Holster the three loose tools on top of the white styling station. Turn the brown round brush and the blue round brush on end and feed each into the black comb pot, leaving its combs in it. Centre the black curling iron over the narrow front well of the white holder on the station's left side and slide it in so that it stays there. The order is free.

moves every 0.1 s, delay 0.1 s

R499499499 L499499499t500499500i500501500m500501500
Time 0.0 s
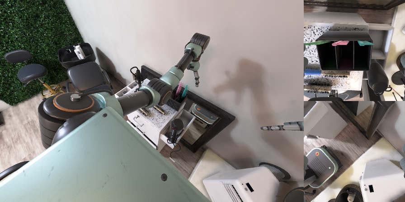C553 R646616301482592535598515513126t500425646i512574647m488574647e601593231 L556616384500600500574500433126t500575645i512426647m488426647e505585328

L498498499502502499500t500491500i500509500m500509500
L498496500504505498500t500488500i500512500m500512500
L495495500508509498500t500489500i500511500m500511500
L491496500511513499500t500492500i500511500m500511500
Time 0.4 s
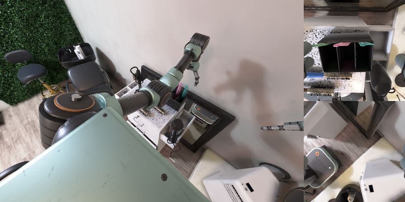C553 R646616301481592535598515513126t500425646i512574647m488574647e601593231 L555615384502600506569503428108t500564646i512438647m488438647e504588326

L484500497513517501500t500494500i500511500m500511500
L476504494514520504500t500494500i500511500m500511500
L469509490513522508500t500494500i500511500m500511500
L464513487511521511500t500493500i500511500m500511500
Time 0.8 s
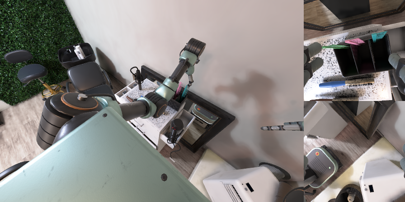C553 R646616301481592535598515513126t500425646i512574647m488574647e602593231 L546617383502597525545522414088t500556646i512451647m488451647e499602317

L459517483510521514500t500492500i500511500m500511500
L456520481508521516500t500492500i500504500m500504500
L455521480506520517500t500491500i500504500m500504500
L455522480504518518500t500491500
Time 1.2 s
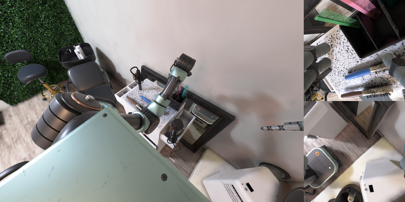C553 R646616301481592535598515513126t500425646i512574647m488574647e602592231 L527625375491592539510539409069t500546646i512459647m488459647e489616303

L456522481502517518500t500500499i500504500m500504500
L455523480501517519500t500491499i500511499m500511499
L456522481501517519500t500497500i500502500m500502500
L456523480500516519500t500488499i500505499m500505499
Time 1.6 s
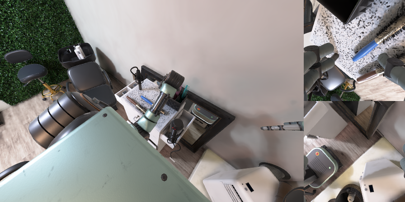C553 R646616301481592535598515513126t500425646i512574647m488574647e602592231 L508635367477586545476540412054t500538645i512467647m488467647e477625289

L456524479499516519500t500501500i500495500m500495500
L456524480499515519500
L460522482499514518500
L464521483498512516500
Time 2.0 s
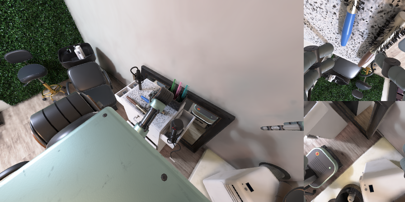C553 R646616301481592535598515513126t500425646i512574647m488574647e602592232 L490645359465579551446528420059t500539645i512463646m488463646e462628273

L472516487498509512500
L480511491499506509500
L489505495500504505500
L495502498
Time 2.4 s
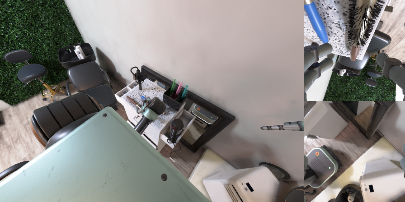C553 R646616301482592535598515513126t500425646i512574647m488574647e602592232 L481650355460574554435518426060t500539645i512462646m488462646e454628266

hold
hold
hold
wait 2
L499498499
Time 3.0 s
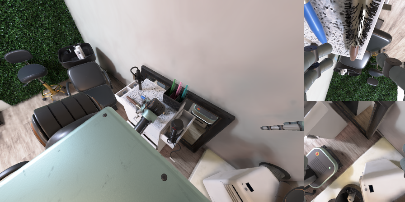C553 R646616301482592535598515513126t500425646i512574647m488574647e602592232 L480650355460574554435518427060t500539645i512462646m488462646e453628266

hold
L499499499
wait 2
L498503500t500499500i500501500m500501500
L497508502499501500500t500495500i500503500m500503500
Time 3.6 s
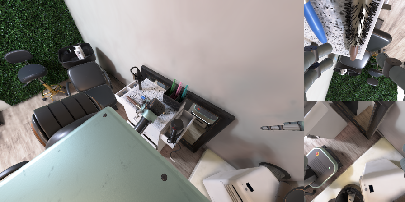C553 R646616301482592535598515513126t500425646i512574647m488574647e602592232 L480650355460574554435518426060t500539645i512462646m488462646e453628265

L495514505t500498500i500502500m500502500
L494517506500501500500t500495500i500504500m500504500
L493520507500501500500t500501500i500501500m500501500
L493520508t500501500
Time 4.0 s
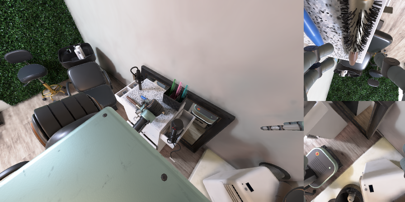C553 R646616301482592535598515513126t500425646i512574647m488574647e602592232 L479657357460574554434517427053t500535646i512465647m488465647e448628269

L494517506i500499500m500499500
L495513505
L496509503
L497506503
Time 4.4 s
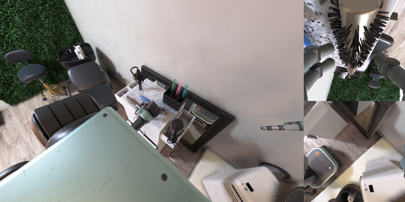C553 R646616301482592535598515513126t500425646i512574647m488574647e602592232 L476664360461575554433517427055t500537645i512465647m488465647e444627271

L498503501
hold
L499500499
hold
Lt500496500i500504500m500504500
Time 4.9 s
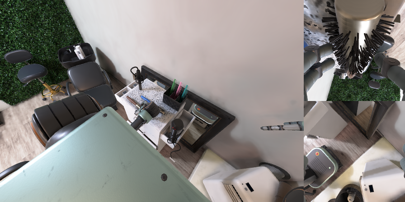C553 R646616301482592535598515513126t500425646i512574647m488574647e602592232 L476666361461575554433517427055t500537645i512465647m488465647e444627272

Lt500495500i500505500m500505500
Lt500495500i500505500m500505500
Lt500495500i500505500m500505500
Lt500495500i500505500m500505500
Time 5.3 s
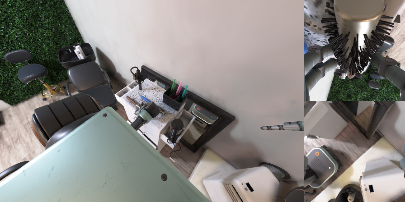C553 R646616301482592535598515513126t500425646i512574647m488574647e602592232 L476666361461575554433517427044t500531646i512470647m488470647e444627272

Lt500495500i500505500m500505500
Lt500495500i500505500m500505500
Lt500501500i500505500m500500499
Lt500495499i500503499m500504499
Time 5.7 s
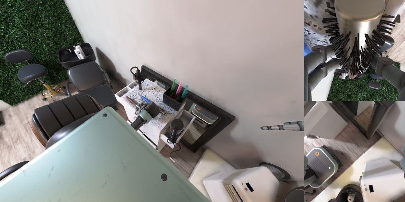C553 R646616301482592535598515513126t500425646i512574647m488574647e602592232 L476666361461575554433517428038t500529646i512474647m488472647e444627272

Lt500484495i500510497m500512497
Lt500474491i500516495m500519495
Lt500473489i500519494m500520494
Li500520493m500521493
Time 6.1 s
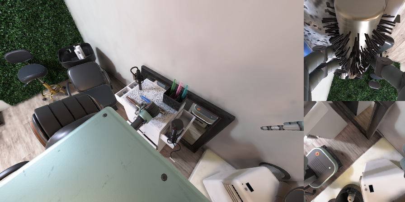C553 R646616301482592535598515513126t500425646i512574647m488574647e602592232 L476666361461575554433517427035t500526645i512475646m488473646e444627272

hold
Lt500475490
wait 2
L500491500
L502483501501499498500
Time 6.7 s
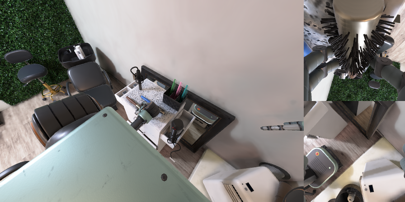C553 R646616301482592535598515513126t500425646i512574647m488574647e602592232 L476664361461575554433517427035t500526645i512475646m488473646e444627272

L505473502503496495500
L508464504505494492500
L514457506507491488500
L519456508509489485500
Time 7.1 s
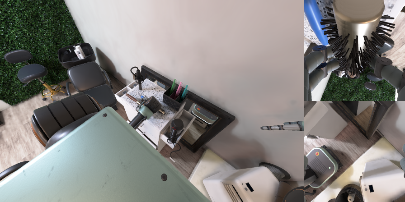C553 R646616301482592535598515513126t500425646i512574647m488574647e602592232 L480650363465575556443530424035t500526645i512475646m488473646e446628276

R499499499 L524459508509489482500
L528463507509490479500
L532465507508490477500
L533466505506491477500
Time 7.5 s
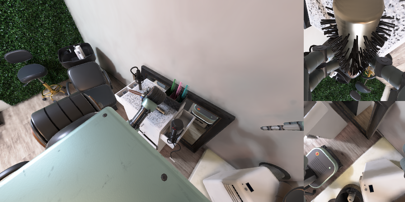C553 R646616301482592535598515513126t500425646i512574647m488574647e602592232 L493634367479576561468554422035t500526645i512475646m488473646e457628281

L535467503504493477500
L536468502503494476500
L538469500501496476500
L539469498499498476500
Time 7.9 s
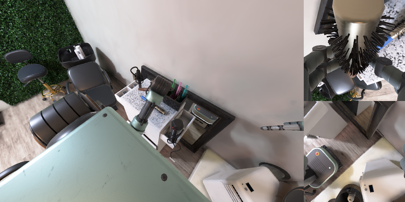C553 R646616301482592535598515513126t500425646i512574647m488574647e602592232 L509620368500578563497563422035t500526645i512475646m488473646e469627286

L539470496496499476500
L540472494494500476500
L540474493492501477500
L540475491490502477500
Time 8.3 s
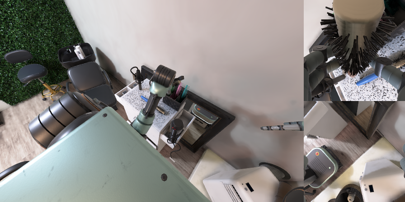C553 R646616301482592535598515513126t500425646i512574647m488574647e602592231 L528608366528578556518553417035t500526645i512475646m488473646e478623293

L539477489488503478500
L538479487487504478500
L532486488488504481500
L527492489489504485500
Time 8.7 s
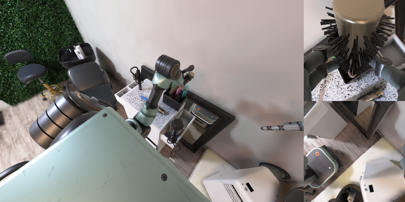C553 R646616301482592535598515513126t500425646i512574647m488574647e602592231 L545600361554574541528530409035t500526645i512475646m488473646e481620301

L518500491491503490500
L511504494494502493500
L504504497
L500501498
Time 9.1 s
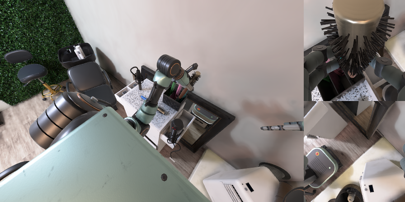C553 R646616301482592535598515513126t500425646i512574647m488574647e602592231 L551601358563571532527518406035t500526645i512475646m488473646e480620302

hold
hold
L498503501500500499500
L498508502
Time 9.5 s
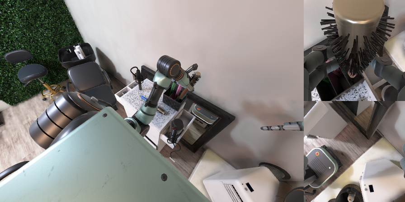C553 R646616301481592535598515513126t500425646i512574647m488574647e602592231 L551601358563571532527518406035t500526645i512475646m488473646e479621302

L497514502500501499500
L497517502
L496522501500500499500
L496525501
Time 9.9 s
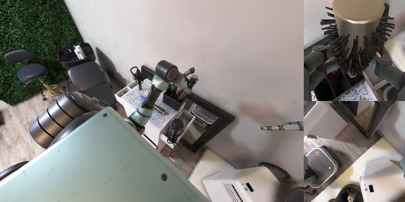C553 R646616301482592535598515513126t500425646i512574647m488574647e602592231 L551609359564570531527518405035t500526645i512475646m488473646e472623299

L496526500
L496526500
L496526500
L496524500
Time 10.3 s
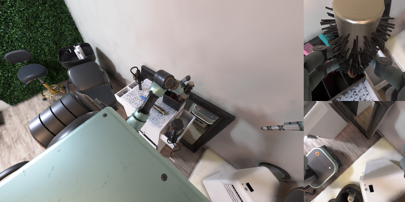C553 R646616301482592535598515513126t500425646i512574647m488574647e602592231 L549621360564570531527518405035t500526645i512475646m488473646e465625294

L496520499
L497516498
L497511498
L497508498
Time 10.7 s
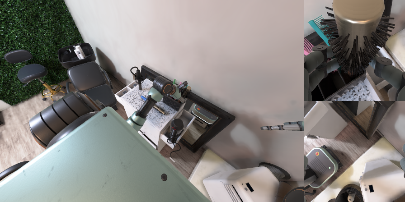C553 R646616301482592535598515513126t500425646i512574647m488574647e602592231 L548629359564570531527518405035t500526645i512475646m488473646e461627291

L498506499
L498505499
hold
hold
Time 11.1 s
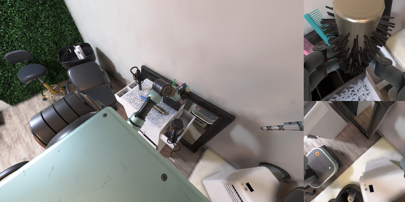C553 R646616301482592535598515513126t500425646i512574647m488574647e602592232 L548631359565569532527518405035t500526645i512475646m488473646e460627290

hold
L499501500
L499499500500500500500
hold
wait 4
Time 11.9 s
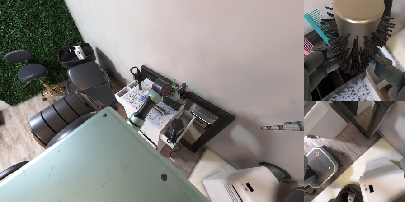C553 R646616301482592535598515513126t500425646i512574647m488574647e602592232 L548631359564570532527518405035t500526645i512475646m488473646e460627290

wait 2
Lt500476491m500520494
Lt500488497i500510498m500510498
Lt500501500i500500501m500500501
Lt500501500i500498500m500498500
Lt500502500i500497500m500497500
Lt500503499i500496499m500496499
Lt500509500i500491500m500492500
Lt500514500i500486500m500487500
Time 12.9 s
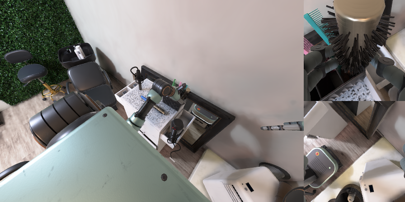C553 R646616301482592535598515513126t500425646i512574647m488574647e602592232 L548631359564570532527518405043t500530645i512471647m488469646e460627290

Lm500490500
hold
hold
hold
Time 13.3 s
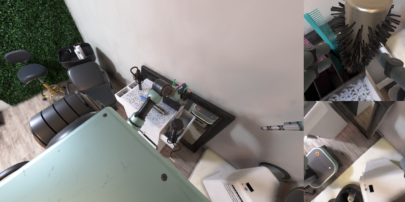C553 R646616301482592535598515513126t500425646i512574647m488574647e602592232 L548631359565570532527518405068t500543645i512458647m488458646e460627290

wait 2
L492500497
L484500495500499501500
L473496495499498502500
L465490498499498503500
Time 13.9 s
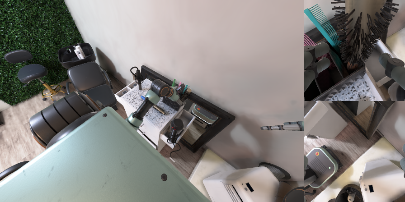C553 R646616301481592535598515513126t500425646i512574647m488574647e602592231 L543631358563570532528518406068t500543645i512458647m488458646e452626291

L461484505498497505500
L459478512497496507500
L461473519496496507500
L465473523495497507500
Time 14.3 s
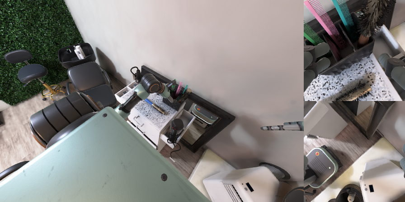C553 R646616301481592535598515513126t500425646i512574647m488574647e602592232 L527624361556576533531517407068t500543645i512458647m488458646e431615310

L466472527495497508500
L466473528495497508500
L465475529495498508500
L464476530495498507500
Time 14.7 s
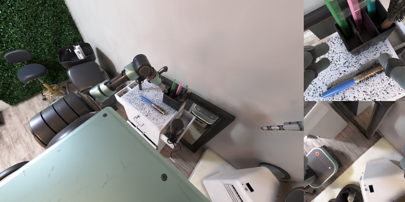C553 R646616301482592535598515513126t500425646i512574647m488574647e602592231 L512613373545584529534513407068t500543645i512458647m488458646e415589329

L464479529494499506500
L463483529494499506500
L462486530494500506500
L461488531495501506500
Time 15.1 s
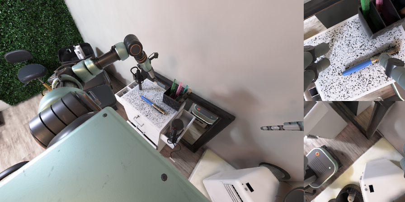C553 R646616301482592535598515513126t500425646i512574647m488574647e602592231 L497605387537591521534508406068t500543645i512458647m488458646e408570334

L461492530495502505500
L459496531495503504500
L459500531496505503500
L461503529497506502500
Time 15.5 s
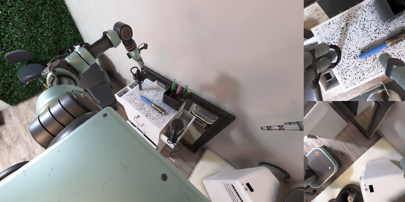C553 R646616301482592535598515513126t500425646i512574647m488574647e602592231 L479602401531594512530502405068t500543645i512458647m488458646e410568336

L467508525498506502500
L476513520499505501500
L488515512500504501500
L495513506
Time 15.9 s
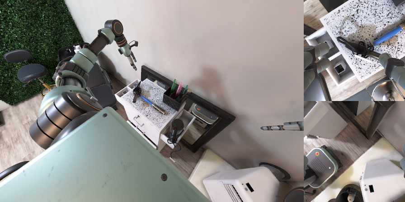C553 R646616301482592535598515513126t500425646i512574647m488574647e602592231 L467607411531595506522499402068t500543645i512458647m488458646e416573338

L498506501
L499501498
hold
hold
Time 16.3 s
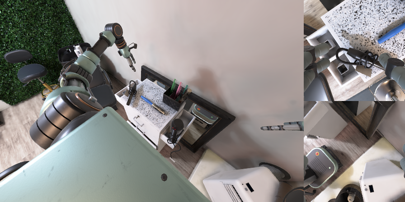C553 R646616301482592535598515513126t500425646i512574647m488574647e602592231 L466610413530595506521500402068t500543645i512458647m488458646e416574338

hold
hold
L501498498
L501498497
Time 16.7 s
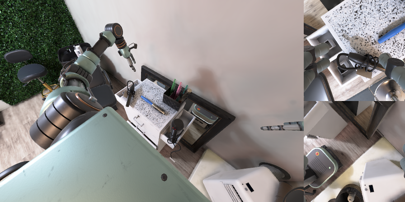C553 R646616301482592535598515513126t500425646i512574647m488574647e602592231 L466610413530595506521500402068t500543645i512458647m488458646e417575338

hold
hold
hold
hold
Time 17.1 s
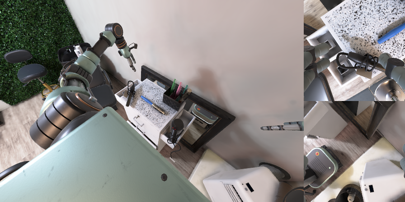C553 R646616301482592535598515513126t500425646i512574647m488574647e602592231 L466610413530595507521500402068t500543645i512458647m488458646e416574338

hold
hold
L499502500499497502500t500499500i500501500m500501500
L497507503499493503500t500492500i500506500m500506500
L497512505498488506500t500497500i500503500m500503500
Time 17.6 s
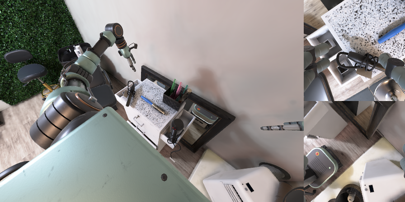C553 R646616301482592535598515513126t500425646i512574647m488574647e602592231 L466611413529596506524499403067t500543645i512458647m488458646e418576339

L496517507497483508500t500493500i500506500m500506500
L496521507497480510500t500484497i500513498m500513498
L495525507497478512500t500496500i500503500m500503500
L496526504497477513500t500505500i500497500m500497500
